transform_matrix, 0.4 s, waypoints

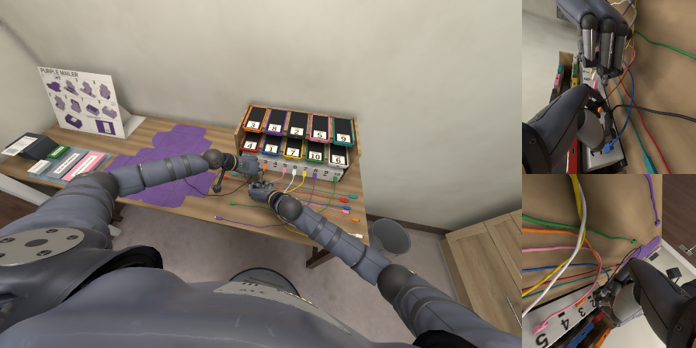R 493 113 65, 93 31 -20, -37 76 -53, 0, tips 21 44 81, 18 47 124, 6 43 74, -10 41 66, -22 38 59. L 551 158 40, 55 -3 -84, -3 100 -5, 4, tips 15 -33 106, 18 -61 107, 7 -45 63, -10 -43 56, -22 -41 51. Base. Head 14 55. Camera 120 18 666, 56 14 -82, 24 -97 0
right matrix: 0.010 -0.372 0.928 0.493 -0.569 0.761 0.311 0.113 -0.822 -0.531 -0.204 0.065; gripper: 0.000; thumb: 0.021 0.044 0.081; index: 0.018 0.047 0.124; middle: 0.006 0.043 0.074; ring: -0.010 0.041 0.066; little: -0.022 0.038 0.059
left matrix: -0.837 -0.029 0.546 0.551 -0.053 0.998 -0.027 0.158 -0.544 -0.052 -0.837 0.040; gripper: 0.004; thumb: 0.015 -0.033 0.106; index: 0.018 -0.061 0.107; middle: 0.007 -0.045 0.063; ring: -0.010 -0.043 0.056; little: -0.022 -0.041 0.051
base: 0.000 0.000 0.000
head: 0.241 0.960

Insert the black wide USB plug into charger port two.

right matrix: 0.010 -0.373 0.928 0.506 -0.570 0.760 0.312 0.133 -0.822 -0.532 -0.205 0.048; index: 0.018 0.048 0.125; middle: 0.006 0.043 0.075
left matrix: -0.836 -0.030 0.548 0.562 -0.054 0.998 -0.028 0.158 -0.546 -0.053 -0.836 0.037; gripper: 0.001; thumb: 0.016 -0.034 0.105; index: 0.019 -0.058 0.105; middle: 0.007 -0.045 0.064; ring: -0.010 -0.043 0.057; little: -0.022 -0.041 0.052
head: 0.243 0.959
